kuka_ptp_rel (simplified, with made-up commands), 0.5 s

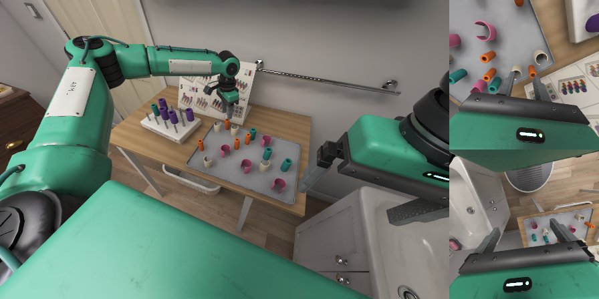R joints 118 34 -69 136 -48 96 -71, 269 -104 347, 0 1 -100, 0 100 1, 110. L joints 103 40 -108 90 100 -80 8, 649 234 134, 0 0 -100, 64 77 0, 41. Torso joints 614. Camera 126 30 559, 58 24 -77, 38 -92 0

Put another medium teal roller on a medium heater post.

R: PTP_REL {A1 0.09, A2 -0.09, A3 0.03, A4 -0.06, A5 0.08, A6 0.02, A7 0.06}
L: PTP_REL {A1 -3.66, A2 -13.78, A3 1.24, A4 -6.28, A5 -0.27, A6 2.01, A7 7.70}
